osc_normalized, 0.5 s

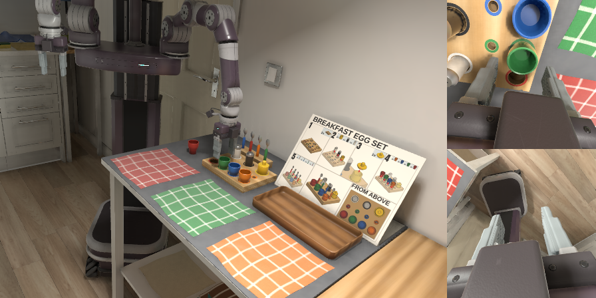R 327 -221 1116, 0 1 -100, 0 -100 -1, 55. L 412 414 887, 0 0 -100, 61 -79 1, 64. Base. Camera 1655 275 1474, -90 10 -42, 6 99 11

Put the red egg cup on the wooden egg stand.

[-0.002, -0.001, 0.000, 0.000, 0.000, 0.000, -0.17, -0.444, -0.325, 0.112, 0.000, 0.000, 0.000, -0.37, 0.000, 0.000, 0.000]
